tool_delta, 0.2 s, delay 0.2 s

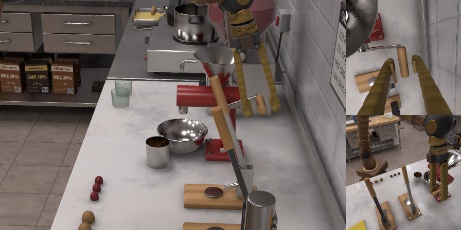R 251 652 1433, 27 96 -1, 96 -27 -3, 50. Camera 875, 1 43 90, 100 -1 0

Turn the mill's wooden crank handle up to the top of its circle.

R500500500500500500467
